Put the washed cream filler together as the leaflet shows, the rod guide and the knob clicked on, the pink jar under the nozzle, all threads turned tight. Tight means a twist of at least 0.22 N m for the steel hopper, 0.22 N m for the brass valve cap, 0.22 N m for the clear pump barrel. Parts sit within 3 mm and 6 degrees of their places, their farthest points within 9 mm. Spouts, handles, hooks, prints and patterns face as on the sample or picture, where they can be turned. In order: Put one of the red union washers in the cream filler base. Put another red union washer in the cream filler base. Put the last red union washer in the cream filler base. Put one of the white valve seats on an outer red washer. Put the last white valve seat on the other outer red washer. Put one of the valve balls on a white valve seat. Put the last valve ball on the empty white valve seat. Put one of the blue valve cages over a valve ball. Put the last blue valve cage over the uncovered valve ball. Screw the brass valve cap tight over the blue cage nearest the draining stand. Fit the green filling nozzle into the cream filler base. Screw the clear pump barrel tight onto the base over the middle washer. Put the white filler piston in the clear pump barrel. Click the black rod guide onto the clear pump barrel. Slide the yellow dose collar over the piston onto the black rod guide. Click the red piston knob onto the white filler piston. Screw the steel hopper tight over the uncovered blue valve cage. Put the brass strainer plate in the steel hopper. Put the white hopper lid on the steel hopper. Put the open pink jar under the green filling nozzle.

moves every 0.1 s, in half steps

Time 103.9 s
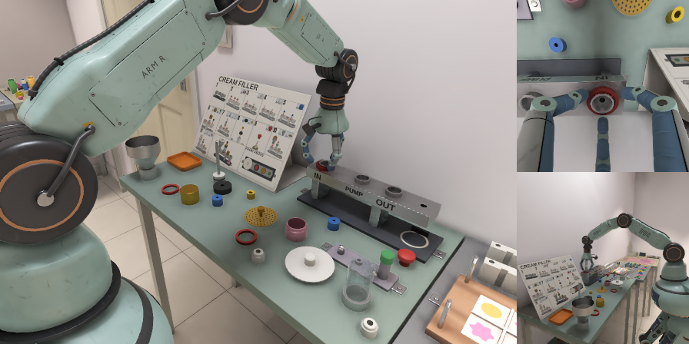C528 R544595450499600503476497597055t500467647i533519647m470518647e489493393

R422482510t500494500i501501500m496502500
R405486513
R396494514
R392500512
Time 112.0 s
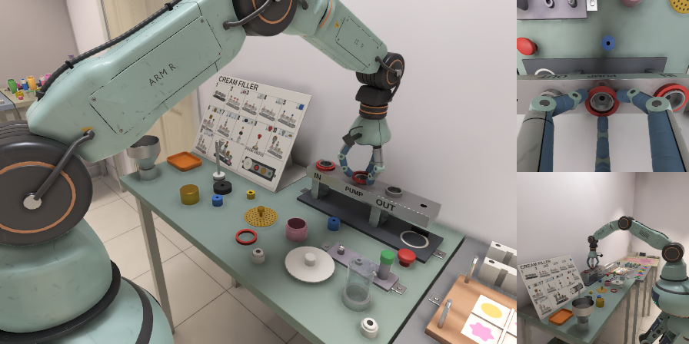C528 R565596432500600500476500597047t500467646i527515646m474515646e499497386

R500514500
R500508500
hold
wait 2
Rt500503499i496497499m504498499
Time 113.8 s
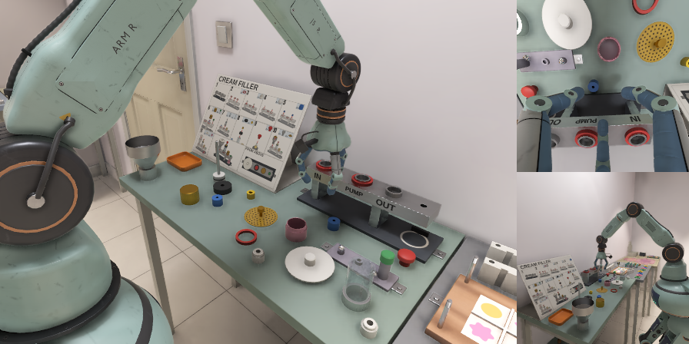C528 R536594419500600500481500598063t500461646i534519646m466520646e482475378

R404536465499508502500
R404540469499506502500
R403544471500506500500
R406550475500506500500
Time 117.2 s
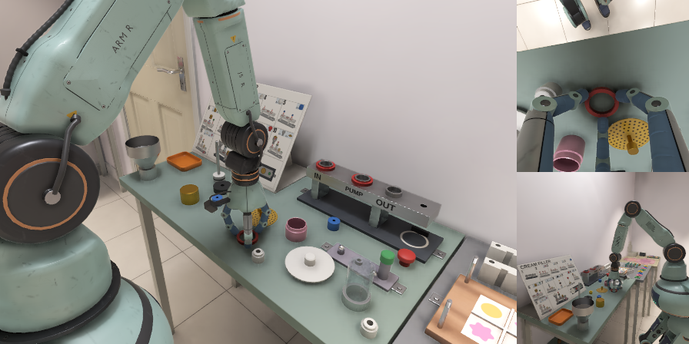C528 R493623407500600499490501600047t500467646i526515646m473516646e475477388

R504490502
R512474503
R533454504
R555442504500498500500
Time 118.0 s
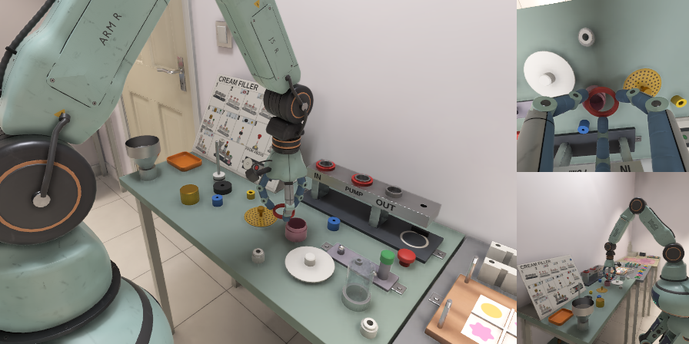C528 R517604410499600500486500599047t500467647i526515646m473516646e476471378

R600458511499494497500
R600462511500494500500
R602464511500494500500
R604466510501494498500
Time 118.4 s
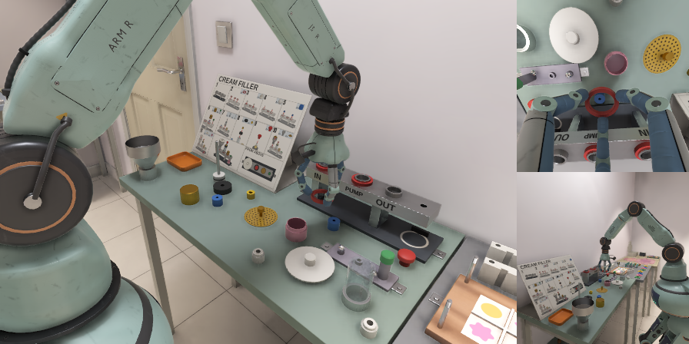C528 R539596412499600500482500598047t500467647i526515646m473516646e484475376

R604470510499494497500
R602474511498494499500
R604476512500494500500
R606480511501494498500
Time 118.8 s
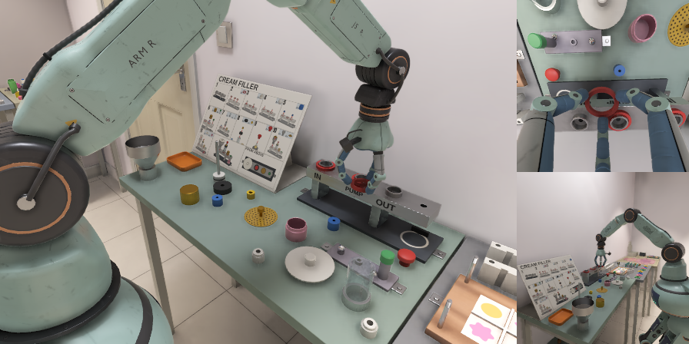C528 R562590415499600500477500597047t500467647i526515646m473516646e494484377

R600490511
R592498509501498498500
R564510508501498498500
R537516505
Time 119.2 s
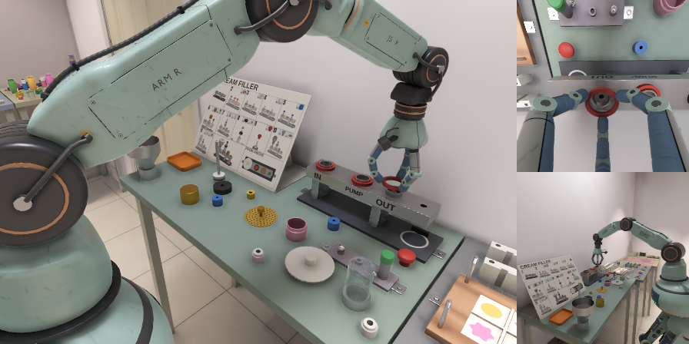C528 R578591416499600500475500597047t500467647i526515646m473516646e505499378

R514510504
R504504502
R500500500
hold
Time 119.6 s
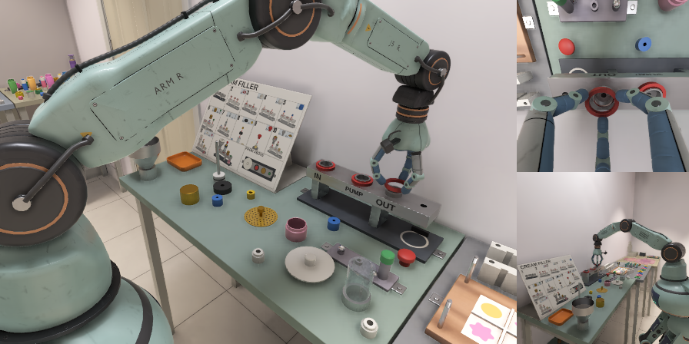C528 R579592416500600500475500597047t500467647i526515646m473516646e507501378

R500500500
R498506504
R496512505
R497516503
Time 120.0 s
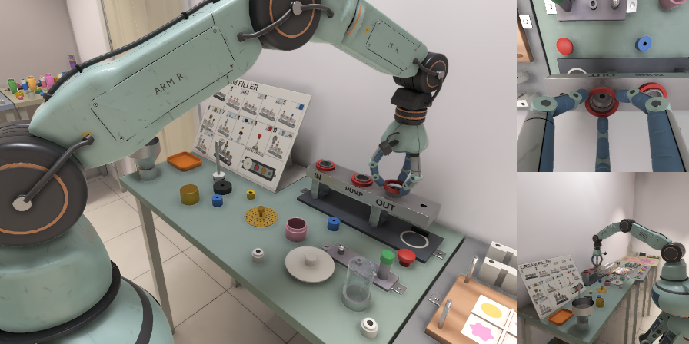C528 R579593417500600500475500597047t500467647i526515646m473516646e506501378

R500518500
R500518500
R500514500
R500508500
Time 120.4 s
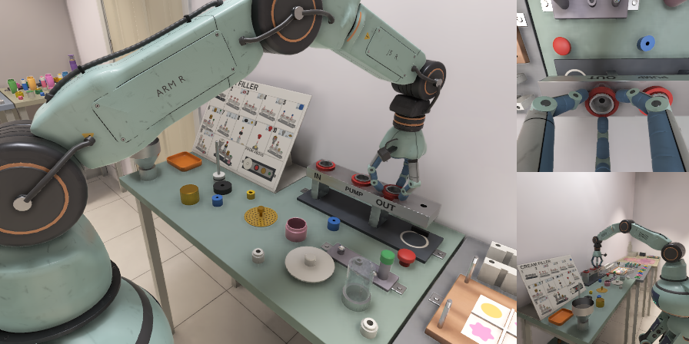C528 R579597417500600500475500597047t500467647i526515646m473516646e507503379

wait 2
Rt500505498i495497498m505497498
Rt500502500i498499500m502499500
R500498500t500499500i501501500m499501500
R500496500t500497500i503502500m497502500
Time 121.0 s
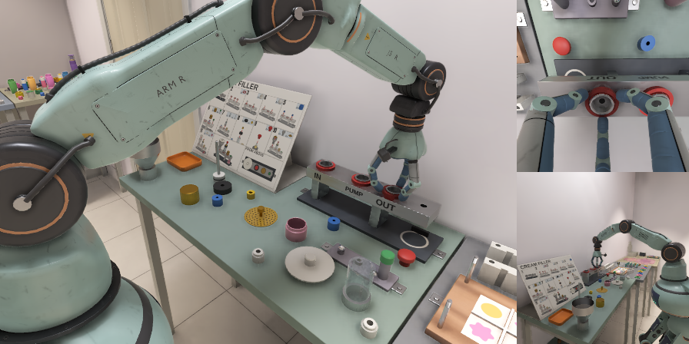C528 R579597417500600500475500597049t500467647i527515646m472516647e507503379

R494486498t500495500i504502500m496502500
R483478495
R454476485i504502500
R424482474t500505500i496498500m504498500
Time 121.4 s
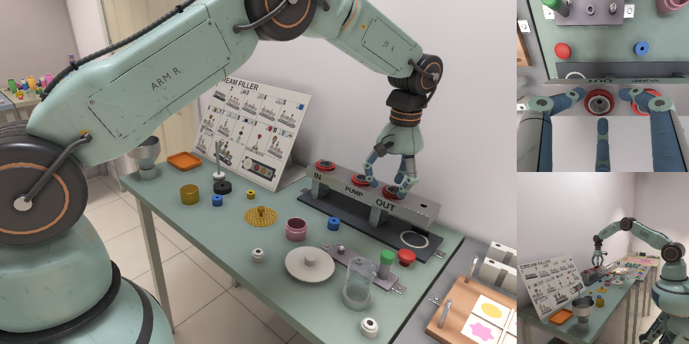C528 R575593415500600500475500597057t500462647i530517646m468518646e504496378

R403492467i496498500
R394506463t500506500
R394516463t500505500i496498500m504498500
R394522463t500503499m503498499
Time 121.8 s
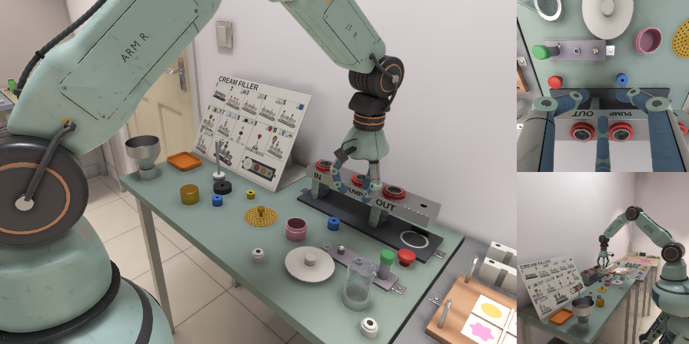C528 R553594408501600500475500597046t500469647i526515646m473516646e491479374

R394528463t500506498i493496498m507496498
R398530464t500502500i499499500m501499500
R398532464t500504499i496497498m504497499
R396536464t500500501i500500501m500500501
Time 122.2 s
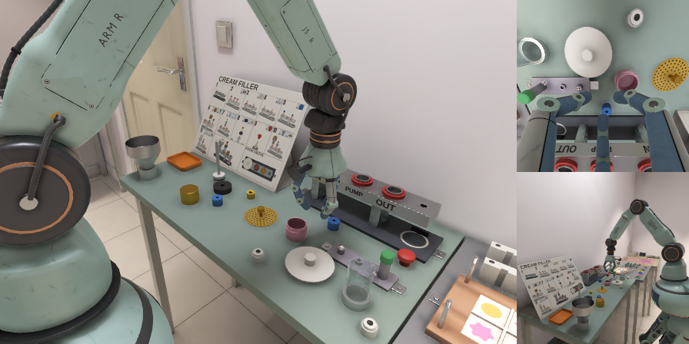C528 R531600400501600500475500597037t500473646i522513646m477513646e481470372

R398538464t500498501i502501501m499501501
R403540467
R409542469
R417544471
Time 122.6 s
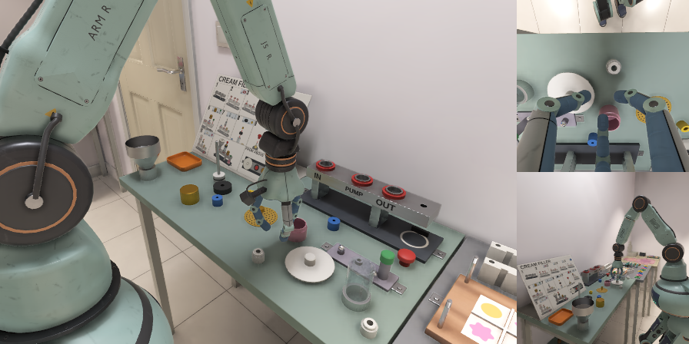C528 R509608393501600500475500597040t500471647i524514646m476514646e475467372

R442536479502500501500m499500500
R466526488
R486514496
hold
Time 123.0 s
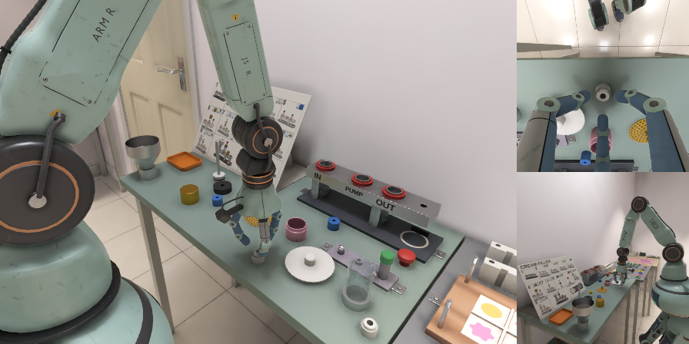C528 R500614389501600500475500597041t500471647i524514646m475514646e476469375

R500500500
hold
R500502500
R500506500
R499512497
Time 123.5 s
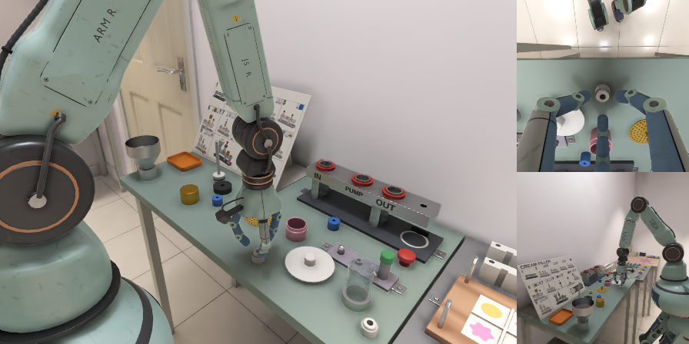C528 R500615389500600500475500597041t500471647i524514646m475514646e476469375

R499524497
R501530498
R500526500
R500518500
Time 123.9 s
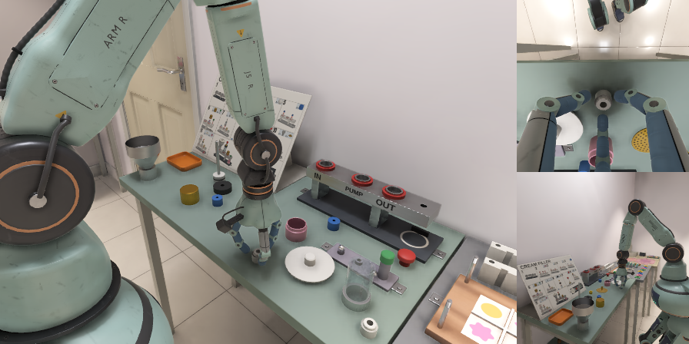C528 R500620389500600500475500597041t500471647i524514646m475514646e480473378

hold
hold
R500500500
Rt500506500i496498500m504498500
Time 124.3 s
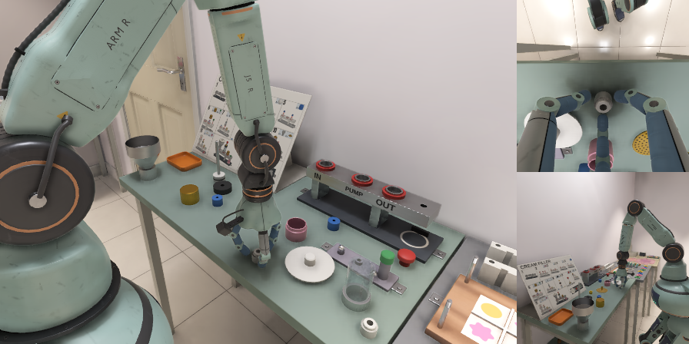C528 R500621389500600500475500597041t500471647i524514646m475514646e481474378

hold
Rt500506500i496498500m504498500
Rt500506500i496498500m504498500
Rt500506500i496498500m504498500
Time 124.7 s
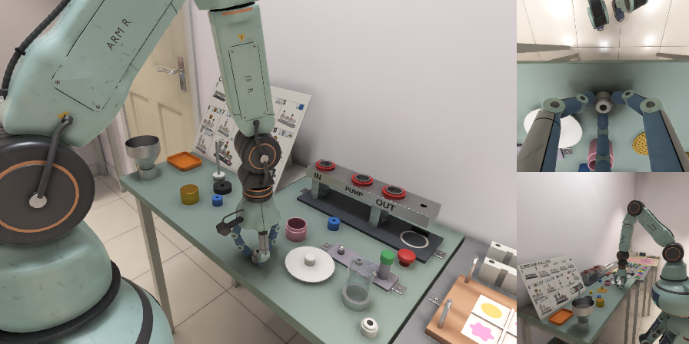C528 R500621389500600500475500597030t500478647i520512646m479512646e481474378

Rt500506500i496498500m504498500
Rt500501500i498499500m504498500
Rt500502499m501499499
Rt500505497i495496497m505497497
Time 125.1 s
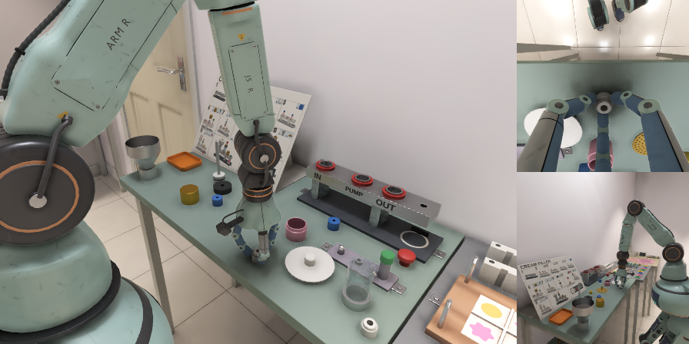C528 R500621389500600500475500597025t500481647i518511647m482511647e481474378

Rt500509496i490494495m508495496
Rt500510496i488492494m511494495
Rt500508497i491494496m509495496
hold
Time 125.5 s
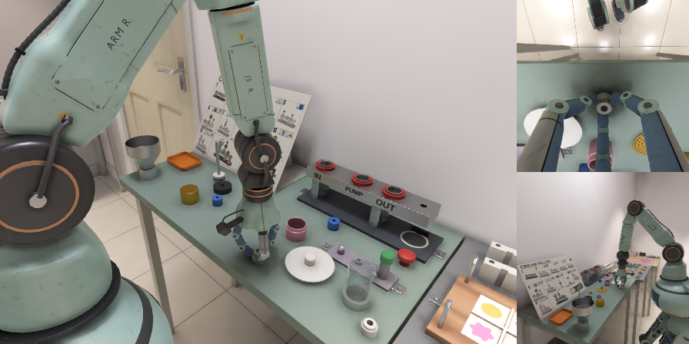C528 R500621389500600500475500597022t500483647i517511646m483510646e481474378

Rt500506497i493495496m507496497
hold
hold
R504490506i492495497
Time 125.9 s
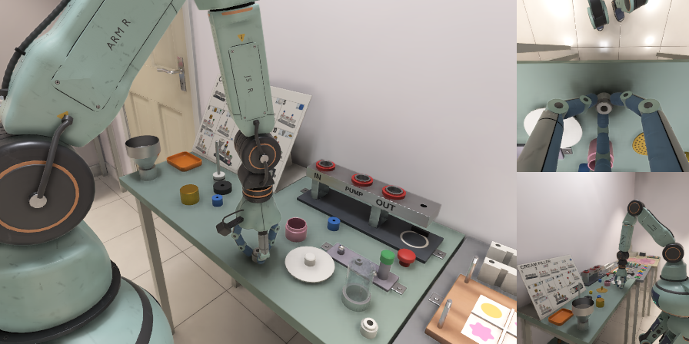C528 R500621389500600500475500597023t500483646i518511646m483510646e481474378

R513478516
R526464535
R540456554
R549450567
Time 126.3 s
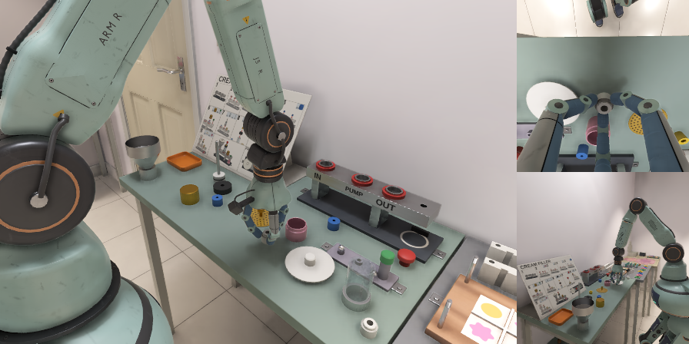C528 R507613398500600500475500597023t500483646i518511646m483510646e477471377

R555450574
R557452579
R557454579
R558456577
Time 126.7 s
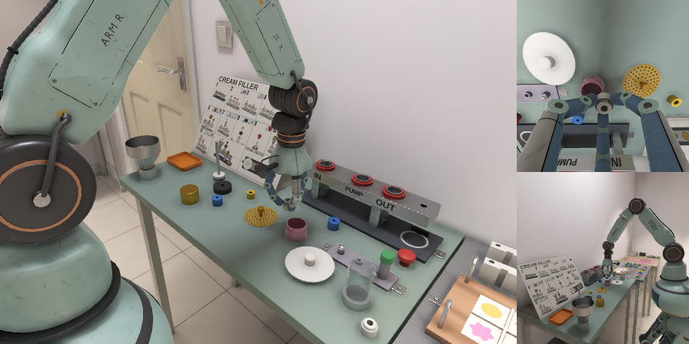C528 R519603415500600500475500597023t500483646i518511646m483510646e477472379

R558458577
R557458579
R559460580
R559462580
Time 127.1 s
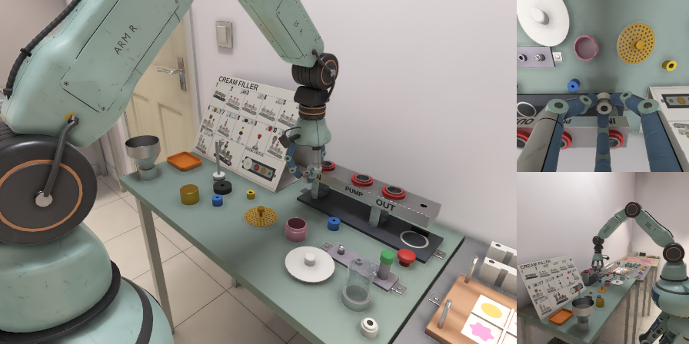C528 R532594432500600500475500597023t500483646i518511646m483510646e480477384

R561464581t500506498i492494496
R556470577t500507498i491494496m508495497
R552476571t500508497i490493495m509495496
R538488553t500509496i489493494m510494495
